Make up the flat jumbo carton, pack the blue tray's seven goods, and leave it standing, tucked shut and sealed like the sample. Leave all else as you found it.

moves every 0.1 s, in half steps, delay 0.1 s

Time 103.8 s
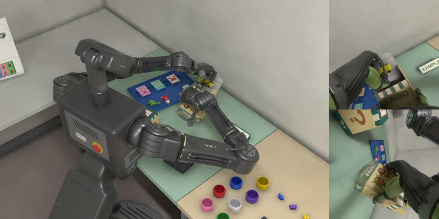C543 R532810595533579552419496558096t516487623i521605624m504600626r487599622l472605602e568777489 L547794610519598501427515433014t516473606i518434608m506455562r490457556l478458551e452777620

Lt500506500i499493499m500502507r500501505l500501504
Lt501502500i500498500m500501507r500501503l501501503
R498496501 L496498498t500501499m500500505r500499505l501501505
hold
L497490500t500502500m500499502l500500504
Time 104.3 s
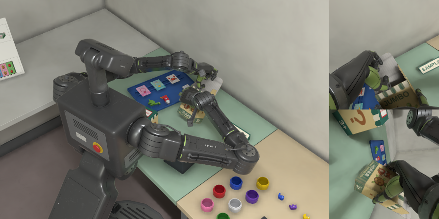C543 R532810595533579552419496558096t516487623i521605624m504600626r487599622l472605602e568777489 L547794610519598501427515433024t516480606i517425607m506457572r490459562l479461557e453777620

L498480501t501502500r500500502l500500502
L495464504t500502501i500501500m500500501r500501502
L491450507500502500500t500498500i500503499m500500499r500501501l501500500
L474450518500506503500t500499500i499500500m500500501r500501501
L449466533501508507500t500499500i500499500
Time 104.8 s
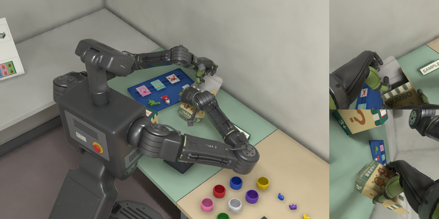C543 R532810595533579552419496558096t516487623i521605624m504600626r487599622l472605602e568777489 L546786611519598501426515434025t516481606i517427607m506456573r490459566l479461559e453773621

L426484546502512509500m500500501
L410500554500514510500e423504548
L405514554500514510500
L413524551500514510500
L427542543500512510500
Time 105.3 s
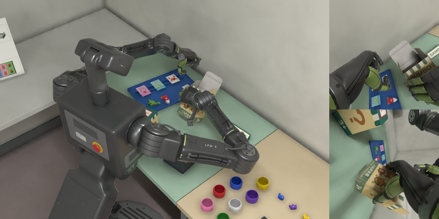C543 R532810596533579552419496558096t516487623i521605624m504600626r487599622l472605602e568777489 L525785623511599500418509443025t516481606i517425607m506456575r490460566l479461559e437773631

L442558533501510507500
L453570527501508507500
L456578525499506506500
L457580524501506504500
L459582522501506504500
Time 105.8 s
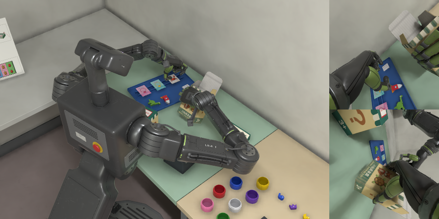C543 R532810595533579552419496558096t516487623i521605624m504600626r487599622l472605602e568777489 L510803632504600500413504450025t516481606i517425607m506456575r490460566l479461559e419782634

L462580523501506504500
L463576521501506504500e451522496
L468564518501506504500
Ri501493502r500497501 L476544511500504503500
L487524506
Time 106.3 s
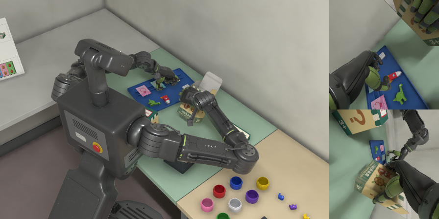C543 R532810595533579552419496558096t516487623i521605624m504600626r487599622l472605602e568777489 L500823637500600500410500456025t516481606i517425607m506456575r490460566l479461559e405790633

hold
hold
hold
Ri500493502r500498500
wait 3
L499522498
